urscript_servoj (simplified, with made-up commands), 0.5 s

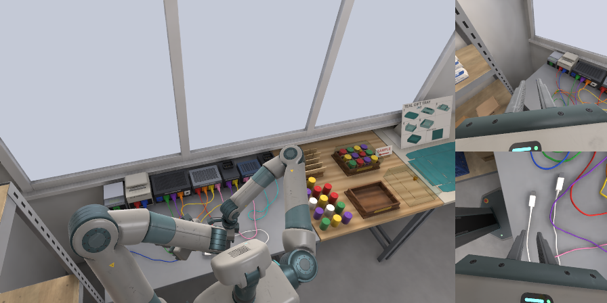R joints 110 34 -122 138 -88 59 -144, 381 -133 56, -10 8 -99, 87 -47 -13, 30. L joints 154 13 -95 142 -64 102 -28, 366 153 403, 64 51 -57, 62 -79 0, 30. Torso joints 634. Base. Camera -183 212 1348, 61 -35 -71, -47 -88 3
right: servoj([1.9203, 0.5966, -2.1235, 2.4071, -1.5359, 1.0288, -2.5172])
right: rq_move(195)
left: servoj([2.6865, 0.2301, -1.6605, 2.4825, -1.1088, 1.7725, -0.4925])
left: rq_move(196)
set_torso([0.634])
set_base([0.000, 0.000, 0.0000])

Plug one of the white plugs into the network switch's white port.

right: servoj([1.9369, 0.4751, -2.0842, 2.3900, -1.6877, 1.0440, -2.1353])
left: servoj([2.6860, 0.2273, -1.6611, 2.4845, -1.1094, 1.7705, -0.4882])
set_torso([0.635])
set_base([0.000, 0.000, -0.0002])
